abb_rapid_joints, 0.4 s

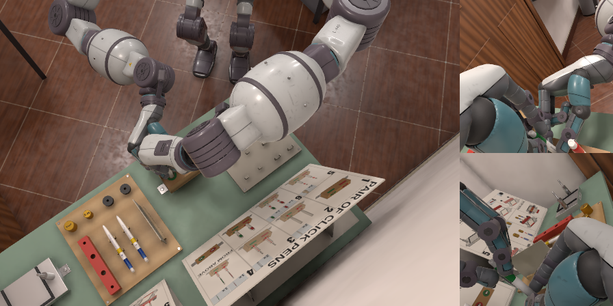R joints 79 28 -51 110 -9 -60 138, 879 23 874, 66 71 -25, 73 -68 0, 0, tips 21 45 153, 24 70 156, 9 54 80. L joints 132 27 -89 65 123 -73 -57, 886 38 941, 1 0 -100, 3 100 0, 0, tips 21 -48 152, 33 -72 154, 9 -65 154. Torso joints 268. Base. Camera 1156 226 1838, -34 -5 -94, -17 99 0
T_ROB_R: MoveAbsJ [79.0,27.5,-51.1,110.0,-8.7,-60.2,137.5], vmax, fine, tool0;
T_ROB_R: g_MoveTo 0.0;
T_ROB_R: Set_thumb [21.4,44.7,152.9];
T_ROB_R: Set_index [24.3,69.7,155.7];
T_ROB_R: Set_middle [8.8,54.5,80.4];
T_ROB_L: MoveAbsJ [132.5,27.0,-88.9,65.1,123.0,-73.5,-56.7], vmax, fine, tool0;
T_ROB_L: g_MoveTo 0.3;
T_ROB_L: Set_thumb [21.4,-47.7,152.4];
T_ROB_L: Set_index [33.2,-71.8,153.7];
T_ROB_L: Set_middle [8.7,-65.0,153.5];
Set_torso [267.9];
Set_base [0.0,0.0,0.0];

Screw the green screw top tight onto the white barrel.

T_ROB_R: MoveAbsJ [78.9,27.4,-51.2,109.7,-8.8,-60.0,137.6], vmax, fine, tool0;
T_ROB_R: g_MoveTo 0.1;
T_ROB_R: Set_thumb [21.6,51.5,151.2];
T_ROB_R: Set_index [25.4,61.7,153.3];
T_ROB_R: Set_middle [8.8,54.5,80.2];
T_ROB_L: MoveAbsJ [131.3,10.1,-86.6,36.2,125.0,-107.4,-103.0], vmax, fine, tool0;
T_ROB_L: g_MoveTo 0.0;
T_ROB_L: Set_thumb [22.0,-51.5,151.5];
T_ROB_L: Set_index [32.8,-69.7,153.0];
T_ROB_L: Set_middle [8.8,-64.2,153.0];
Set_torso [269.7];
Set_base [-0.1,0.0,0.0];
